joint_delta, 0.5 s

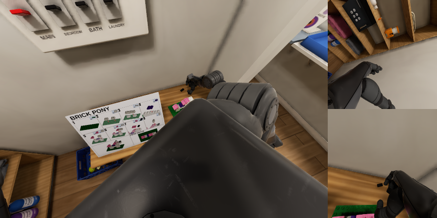R joints -37 27 39 123 39 -62 35, 259 -474 861, 17 25 -95, 75 -66 -4, 28, tips 16 17 107, 16 77 108, 6 44 74, -10 40 65, -22 39 59. L joints 11 37 -9 122 -16 -62 163, 534 356 1128, 97 -21 13, -25 -88 40, 96, tips 15 12 123, 21 -106 124, 4 -106 125, -13 -107 122, -28 -104 102. Torso joints 364. Base. Head -44 62. Camera 37 -46 1437, 34 -33 -88, -69 -72 0

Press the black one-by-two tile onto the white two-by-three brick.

R677385422474131350788501t500500500i500500500m500500499r500500500l500500500 L499500500501500500500500 B500500500 E501500
